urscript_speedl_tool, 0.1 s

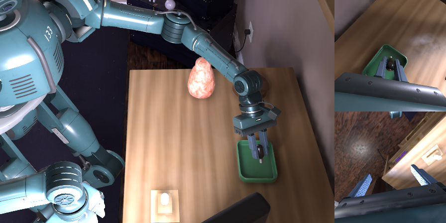R -180 850 384, 0 100 0, 54 0 84, 110. L 268 988 692, 22 82 -53, -92 0 -39, 21. Base. Camera 1823, 0 76 65, 100 0 0

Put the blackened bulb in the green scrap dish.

speedl(in_tool([0.000, 0.000, 0.000, 0.00, 0.00, 0.00]), a=5) # right
rq_move(0) # right
speedl(in_tool([-0.018, -0.010, 0.025, 0.00, 0.00, 0.00]), a=5) # left
rq_move(225) # left
set_base([0.000, 0.000, 0.00])
